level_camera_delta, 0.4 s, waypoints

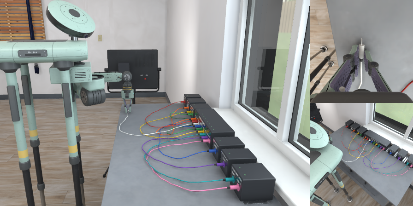R -194 578 1770, 0 100 0, 100 0 5, 11. Base. Camera 597, 0 29 96, 100 0 0

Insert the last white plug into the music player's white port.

R503476500500500500489 B500500500
